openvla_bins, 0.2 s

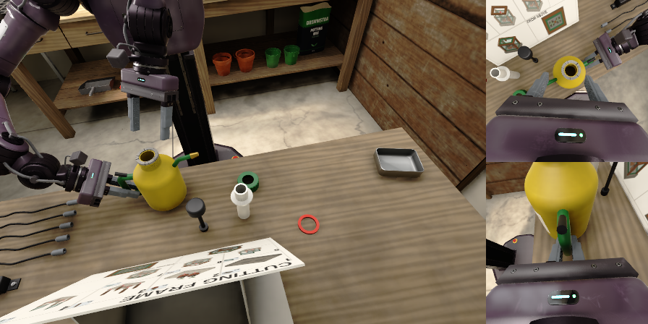R -291 76 681, 82 27 50, 15 75 -64, 16. L -206 -71 559, -15 91 38, -91 -27 30, 72. Base. Camera 1375, -6 -64 -76

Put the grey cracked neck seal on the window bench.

128 128 128 128 128 128 0 121 134 132 128 129 129 166 128 128 128
